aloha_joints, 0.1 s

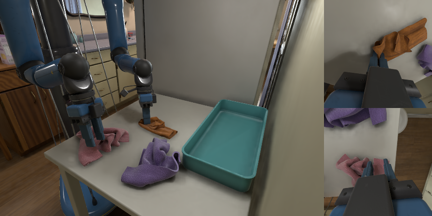R joints 4 -11 119 -3 -95 -15, 409 -252 879, 22 -6 -97, 17 -98 10, 33. L joints -30 -1 98 3 -85 74, 415 7 817, 15 -15 -98, 67 -71 22, 9. Torso joints 732. Base. Camera 824 -530 1218, -47 76 -45, 85 53 0
[-0.523, -0.022, 1.714, 0.056, -1.483, 1.288, 0.09, 0.078, -0.189, 2.074, -0.046, -1.659, -0.268, 0.35, 0.732, 0.000, 0.000, 0.000]

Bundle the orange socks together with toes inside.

[-0.522, -0.018, 1.696, 0.058, -1.476, 1.287, 0.09, 0.079, -0.185, 2.071, -0.045, -1.660, -0.269, 0.35, 0.731, 0.000, 0.000, 0.000]
